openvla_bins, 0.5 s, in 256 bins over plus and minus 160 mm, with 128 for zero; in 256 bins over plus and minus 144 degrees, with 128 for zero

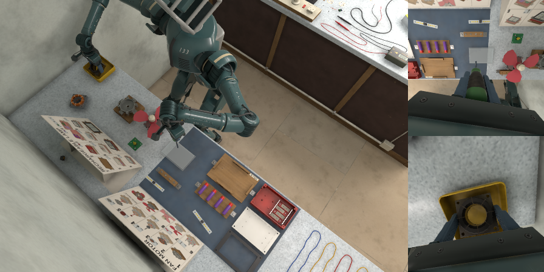R -617 -398 1673, -2 41 91, -76 -60 25, 78. L -121 -2 1202, 1 40 92, -60 -73 33, 29. Base. Camera 1422, 0 -40 -92

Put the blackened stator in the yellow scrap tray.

132 126 136 128 128 128 157 128 128 128 128 128 128 2 128 128 128
